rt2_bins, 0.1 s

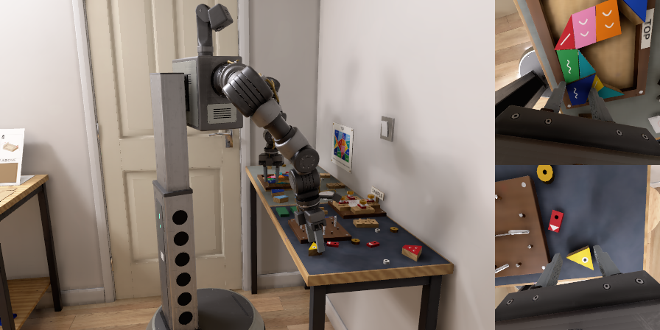R 158 -631 30, 20 -4 -98, -21 -98 0, 60. L 359 10 42, 1 1 -100, 72 -70 0, 43. Base. Camera -476 -1504 527, 41 88 -23, 90 -43 -1

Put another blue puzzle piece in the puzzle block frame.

0 128 128 128 128 128 128 162 128 128 128 128 128 128 122 128 128 128
